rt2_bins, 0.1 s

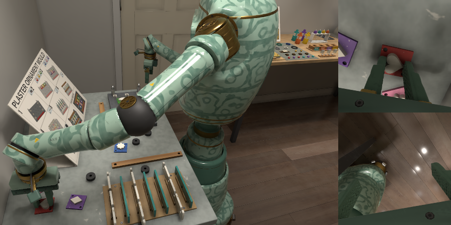R 356 -384 -9, 0 0 -100, 0 -100 0, 110. L 478 535 21, -1 0 -100, 93 36 -1, 27. Base. Camera 109 925 679, 7 -81 -58, -99 -14 8

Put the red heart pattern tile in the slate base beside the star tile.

0 128 128 128 128 128 128 0 128 128 128 128 128 128 254 128 128 128
